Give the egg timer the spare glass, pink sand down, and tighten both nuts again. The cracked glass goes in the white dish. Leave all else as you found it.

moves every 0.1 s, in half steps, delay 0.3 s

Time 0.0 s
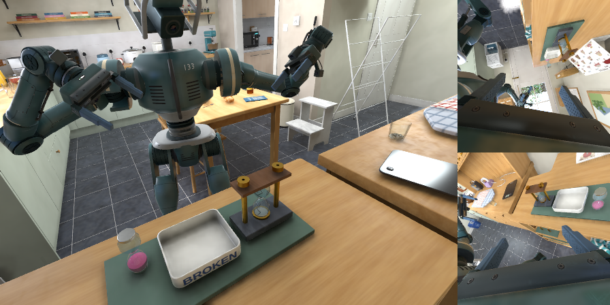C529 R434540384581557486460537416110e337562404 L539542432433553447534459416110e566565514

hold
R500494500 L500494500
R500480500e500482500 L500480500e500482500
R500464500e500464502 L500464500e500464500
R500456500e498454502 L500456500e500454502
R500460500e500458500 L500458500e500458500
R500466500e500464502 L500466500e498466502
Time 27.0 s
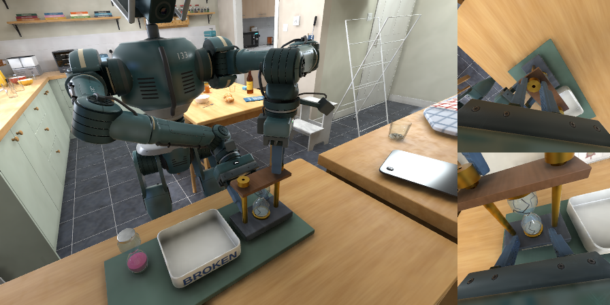C529 R510598355542554427413501450060e428538360 L522572357499600500486500401026e552523425

L500500500502378500500
L500500500502380500500
L500500500502380500500
L500500500502380500500
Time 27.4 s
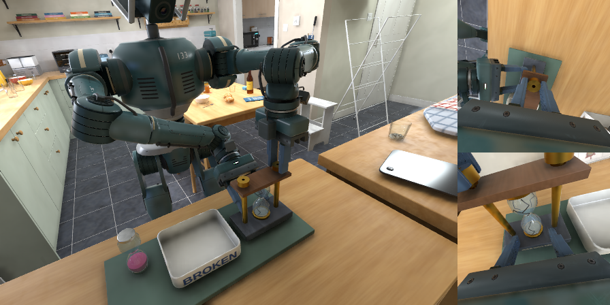C529 R510598355542554427413501450060e428538360 L522572357499600499560500420025e552522425

L500500500502380500500e500488502
L500500500502380500500
L500500500502380500500
L500500500502380500500
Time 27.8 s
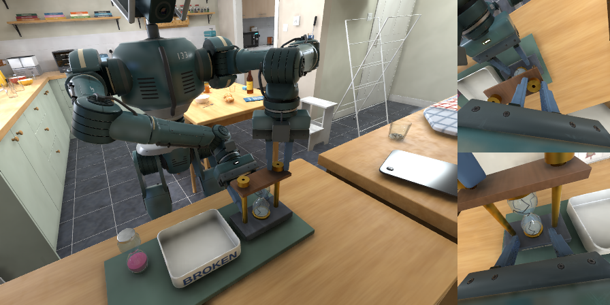C529 R510598355542554427413501450060e428537360 L522572357500600499600500507025e552521426

L500500500502380500500
L500500500502380500500
L500500500502380500500
L500500500502380500500
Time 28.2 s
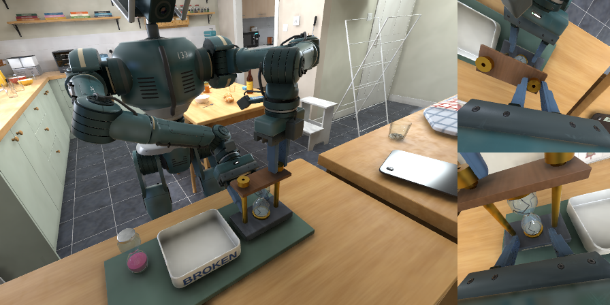C529 R510598355542554427413501450060e428537360 L522572357500600499558501582025e552520426

L500500500502380500500
L500500500502380500500e498490500
L500500500502388500500
L500500498502426500500
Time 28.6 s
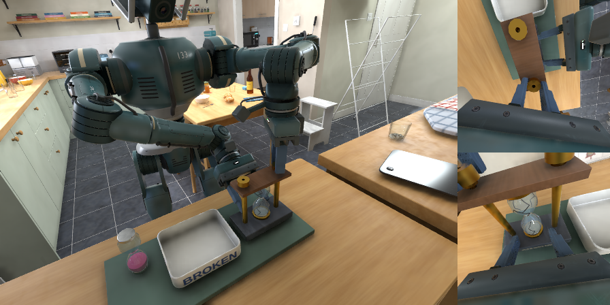C529 R510598355542554427413501450060e428537360 L522572357500600499473501596025e552519426

hold
hold
L500500498500500502500
hold
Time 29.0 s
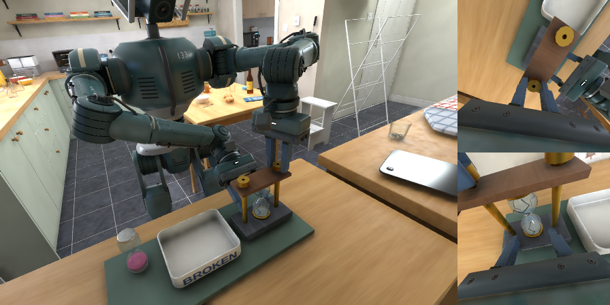C529 R510598355542554427413501450060e428537360 L522572357500600500428500569026e552518425

L500500498500500500510
hold
hold
hold
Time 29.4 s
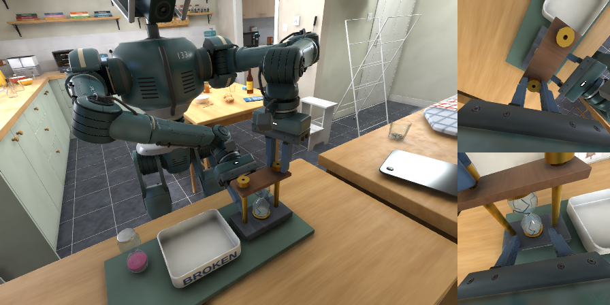C529 R510598355542554427413501450060e428537360 L522572357500600500428500569031e552518425

L502502500500508502500
L500502500500548502500
L500502500500594500500
L500502498500616500500
